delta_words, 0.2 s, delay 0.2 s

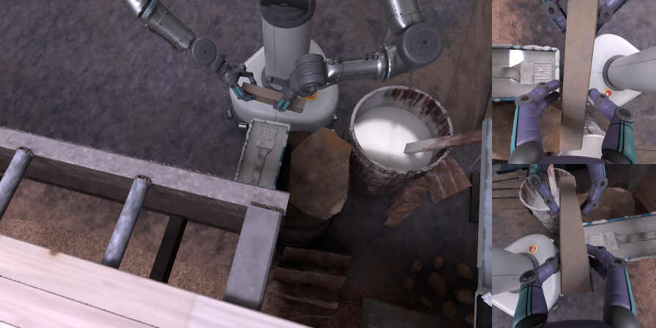R -53 749 492, 68 70 -23, -33 0 -94, 19, tips 0 -15 95, 8 15 96, -8 16 96. L 17 753 469, -36 91 22, 31 -11 95, 32, tips 0 22 95, 8 -21 97, -8 -21 97. Camera 1320, -9 93 36, 100 10 0

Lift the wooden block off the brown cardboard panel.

R right 0 close 15t500535471i500469481m500469481 L right 0 open 7t500504500i500496500m500496500
